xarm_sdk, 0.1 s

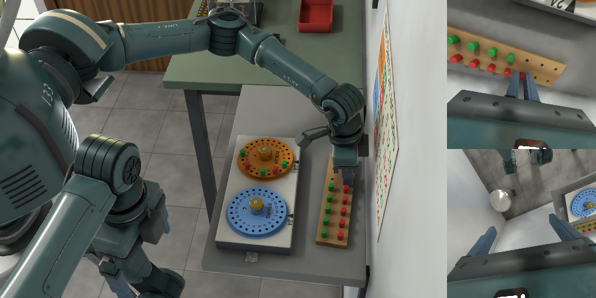R 344 -92 247, 0 0 -100, 0 100 0, 110. L 571 333 30, 12 2 -99, -19 98 0, 11. Base. Camera 653 -405 885, -31 62 -72, 93 36 -9
right.set_servo_cartesian([343.8, -92.0, 246.9, 180.0, 0.0, -180.0])
right.set_gripper_position(850)
left.set_servo_cartesian([570.6, 333.1, 29.8, 179.9, 6.8, -169.1])
left.set_gripper_position(84)
base.move(0.0, 0.0, 0.0)

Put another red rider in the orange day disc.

right.set_servo_cartesian([343.7, -92.2, 247.0, 180.0, 0.0, -180.0])
left.set_servo_cartesian([569.9, 333.1, 41.8, 179.9, 6.8, -169.1])
left.set_gripper_position(53)
base.move(-0.1, 0.0, 0.0)
